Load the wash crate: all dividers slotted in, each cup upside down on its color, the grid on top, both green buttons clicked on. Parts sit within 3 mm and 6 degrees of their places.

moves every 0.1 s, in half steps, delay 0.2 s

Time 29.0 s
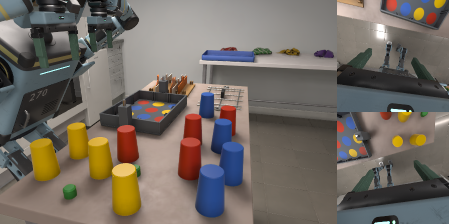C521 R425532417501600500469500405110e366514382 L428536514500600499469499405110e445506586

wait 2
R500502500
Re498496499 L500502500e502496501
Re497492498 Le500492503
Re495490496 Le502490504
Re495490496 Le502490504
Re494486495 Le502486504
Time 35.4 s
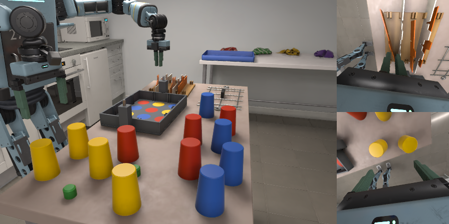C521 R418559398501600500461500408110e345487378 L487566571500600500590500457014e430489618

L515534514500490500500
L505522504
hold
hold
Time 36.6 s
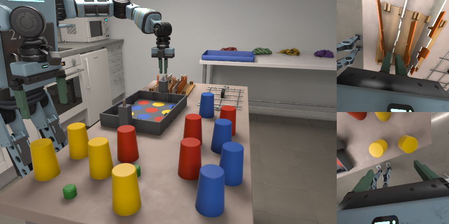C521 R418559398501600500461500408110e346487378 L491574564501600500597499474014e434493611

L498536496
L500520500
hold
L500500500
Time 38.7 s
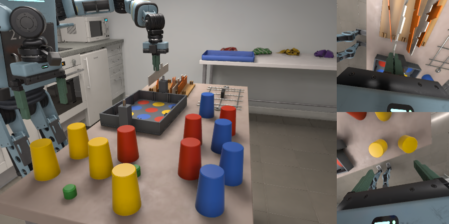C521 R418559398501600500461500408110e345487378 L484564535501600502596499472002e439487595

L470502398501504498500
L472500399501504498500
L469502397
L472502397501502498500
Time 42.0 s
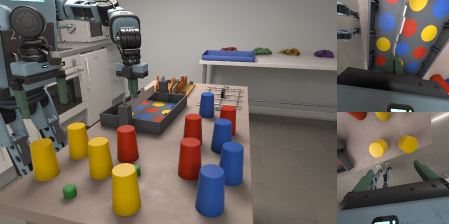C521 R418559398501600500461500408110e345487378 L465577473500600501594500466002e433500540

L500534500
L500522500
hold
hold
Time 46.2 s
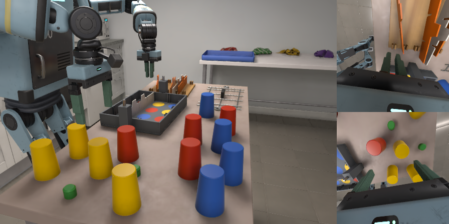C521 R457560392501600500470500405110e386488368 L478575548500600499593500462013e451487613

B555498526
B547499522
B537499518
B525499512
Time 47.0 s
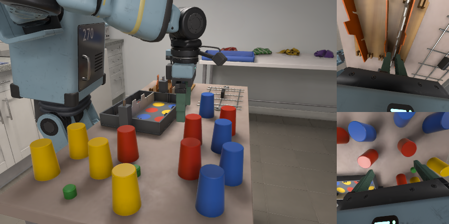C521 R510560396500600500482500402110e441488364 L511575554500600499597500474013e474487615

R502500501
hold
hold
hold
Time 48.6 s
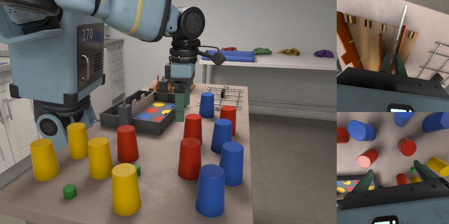C521 R509560396500600500482500402110e440488364 L516582573500600500597500474013e467493622

hold
hold
L500498500500500500487
hold
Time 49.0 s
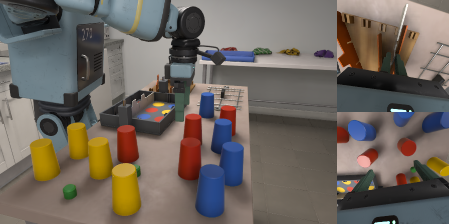C521 R508560396501600500482500402110e440488364 L516583573501600500597499474013e467494622

L500500500
hold
L500492500
L500478500
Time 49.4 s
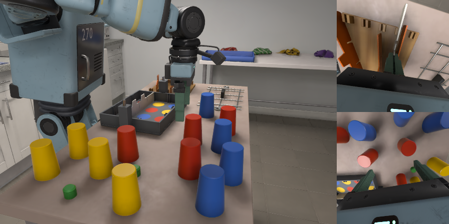C521 R509560396501600500482500402110e440488364 L517583573501600500597499474002e467494622

L500452497
L499424492
L495406481
L491404470500502500500e494460501
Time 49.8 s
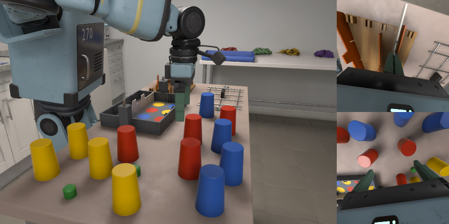C521 R509560396501600500482500402110e440488364 L517578573501600500597499474002e466492623

L486412453e505460491
L482422435499502502500e516462479
L476440420499502502500e527468468
L472464409499502502500e536474457
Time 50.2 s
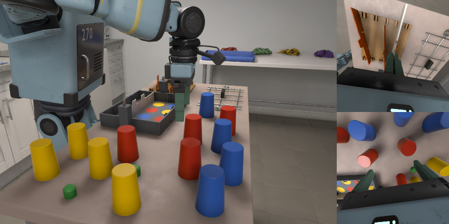C521 R509560396501600500482500402110e440488364 L515558566501600500596499473002e465484623

L471484401497502500500e542482449
L469500400497504500500e545488442
L469516400e549496434
L471522401497502500500e547500430
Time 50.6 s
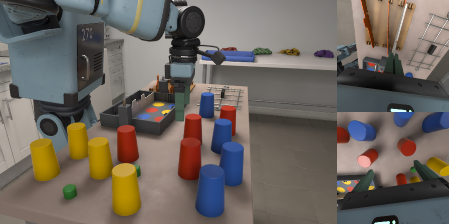C521 R509559396501600500482500402110e440488364 L509549547501600499596499472002e472478615

L471526401496502502500e546504424
L469528403496504502500e543508422
L469528403e540510417
L469528403497502500500e535512413
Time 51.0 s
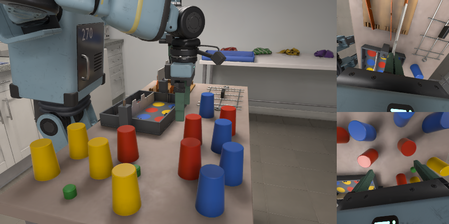C521 R509560396501600500482500402110e440488364 L502554526500600497595499470002e483478599

L471528404497502500500
L472528402497504500500
L473528408
L474532413497502500500
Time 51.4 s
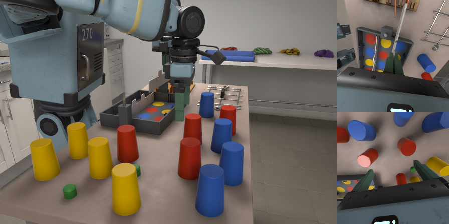C521 R509560396501600500482500402110e440488364 L496560504499600496595500468002e491481580

L481532437
L489532466
L496526489
L500514497
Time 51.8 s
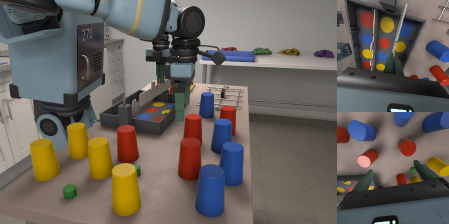C521 R509560396501600500482500402110e440488364 L491566486499600494594499466002e494486563

hold
L500498500500502500500
hold
hold
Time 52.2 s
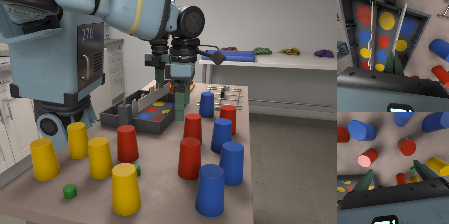C521 R509560396501600500482500402110e440488364 L490570485499600494594499466002e494489561

L498500499
L496500495
L496506495
L498512499
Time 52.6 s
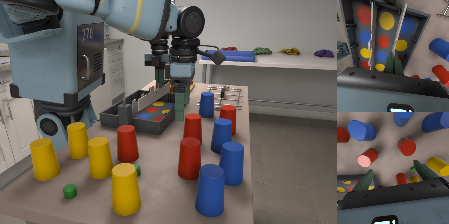C521 R509560396501600500482500402110e440488364 L490570484499600494594499466002e494488561

L500516503e500502497
L500514503
L502510504
L502508504
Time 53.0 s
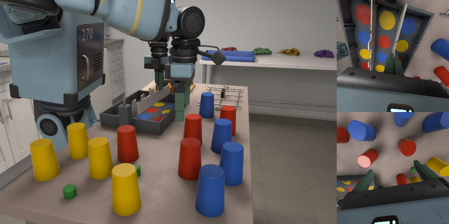C521 R509560396501600500482500402110e440488364 L490572484499600494594499466002e494489560

L502506501503500500500
L502510501506500499500
L500514500507500498500
L500518500508500496500
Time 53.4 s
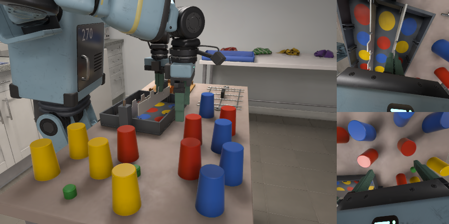C521 R508560396501600500482500402110e440488364 L490574484499600495594500466002e494490559

L498524499
L500532500
L500536500
L500534500
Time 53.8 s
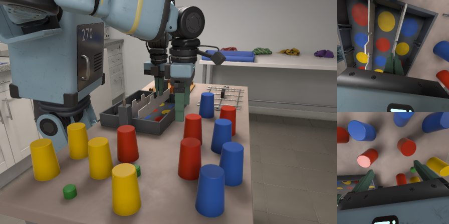C521 R509560396501600500482500402110e440488364 L489579484500600499594499466002e494492556

L500520500
L500506500
hold
hold
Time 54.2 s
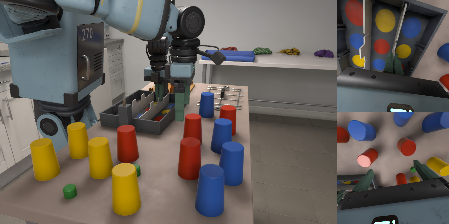C521 R509560396501600500482500402110e440488364 L490584484500600499594499466002e494496554

L500500500502500501511
hold
hold
hold
L500498500
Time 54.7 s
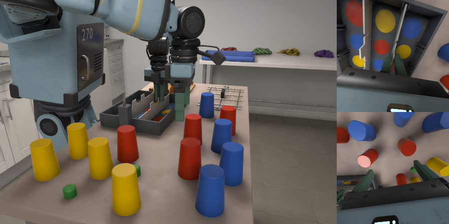C521 R509560396501600500482500402110e440488364 L490584484500600500594500466013e494496554

L500486500
L500468503
L501440511
L504420521500498500500
L510418543500496500500
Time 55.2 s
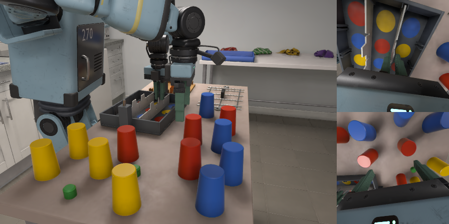C521 R509560396501600500482500402110e440488364 L490581484500600500594500466013e494494555

L514428564500494500500
L516452584500492500500e488458584
L517476595500492500500
L518496600502492501500
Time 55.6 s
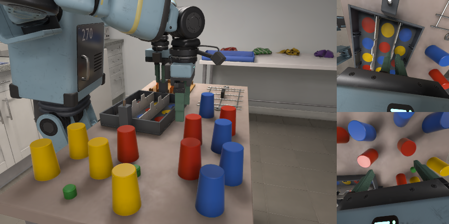C521 R509560396501600500482500402110e440488364 L491564493500600500595499468013e493483566

L520510602502490501500
L521516600500490500500
L520518602500490500500
L518518600500492500500e460506583
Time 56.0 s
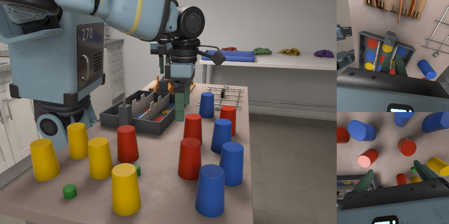C521 R509560396501600500482500402110e440488364 L495562514500600500597500474013e489481587

L520518602502492501500
L521518600502490501500
L519520596501490498500
L517522589501492498500
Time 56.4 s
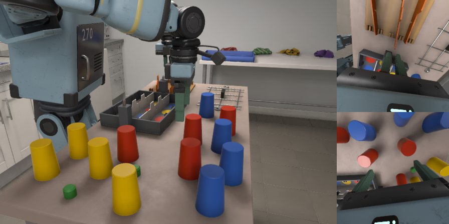C521 R509560396501600500482500402110e440488364 L500566536500600499598500481013e480483606

L515526575500494500500e463512545
L510530549500496500500
L506530522
L502518504
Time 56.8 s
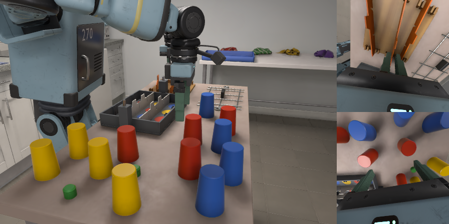C521 R509560396501600500482500402110e440488364 L503571555500600500599499487013e470486619

hold
L500500500
hold
L500504500
